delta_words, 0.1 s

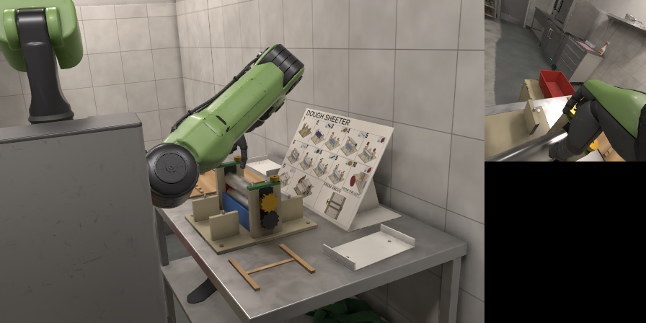R -62 364 1237, -13 99 -6, -92 -9 37, 41, tips 15 4 125, 18 78 126, 6 43 74, -10 40 66. Base. Camera 533, -2 28 96, 100 6 0

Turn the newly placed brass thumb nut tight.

R left 8 up 2 away 11 tipaway 2 cw 1 tipright 2 open 6t500500500i499514499m500500500r500500500 B500500500
